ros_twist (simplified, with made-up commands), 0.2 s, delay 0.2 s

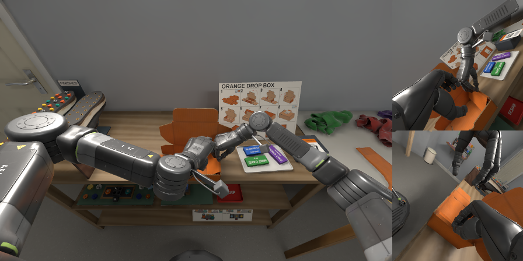R 468 -97 886, -1 15 -99, -10 98 15, 0, tips 12 42 124, 21 48 124, 4 52 125, -12 47 122, -27 49 109. L 398 -37 984, 36 -16 -92, -83 40 -39, 50, tips 15 -14 124, 21 -79 125, 4 -79 126, -13 -80 122, -28 -82 109. Base. Head 0 42. Camera 87 -1 1408, 73 0 -69, 0 -100 0

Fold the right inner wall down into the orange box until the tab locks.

right_twist: {linear: {x: 0.003, y: 0.000, z: -0.001}, angular: {x: 0.27, y: 0.00, z: -0.10}}
right_gripper: {position: 0.000}
right_thumb: {thumb_x: 0.000, thumb_y: 0.008, thumb_z: -0.003}
right_index: {index_x: -0.002, index_y: -0.005, index_z: -0.003}
right_middle: {middle_x: 0.000, middle_y: 0.000, middle_z: 0.000}
right_ring: {ring_x: 0.000, ring_y: 0.000, ring_z: 0.000}
right_little: {little_x: 0.000, little_y: 0.000, little_z: 0.000}
left_twist: {linear: {x: 0.181, y: 0.069, z: 0.134}, angular: {x: 0.11, y: 0.30, z: 0.15}}
left_gripper: {position: 0.050}
left_thumb: {thumb_x: 0.000, thumb_y: 0.000, thumb_z: 0.000}
left_index: {index_x: 0.000, index_y: 0.000, index_z: 0.000}
left_middle: {middle_x: 0.000, middle_y: 0.000, middle_z: 0.000}
left_ring: {ring_x: 0.000, ring_y: 0.000, ring_z: 0.000}
left_little: {little_x: 0.000, little_y: 0.000, little_z: 0.000}
cmd_vel: {linear: {x: 0.000, y: 0.000}, angular: {z: 0.00}}
head: {pan: 0.00, tilt: 0.00}
